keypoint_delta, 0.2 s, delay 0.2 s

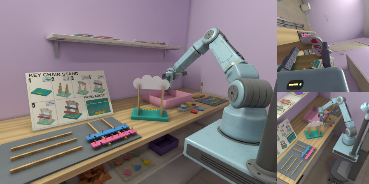R 174 124 873, -36 3 -93, -4 -100 -1, 71. Base. Camera 1151, 1 24 97, 100 -3 0

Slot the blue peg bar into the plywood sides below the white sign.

R477414486518526516457607517
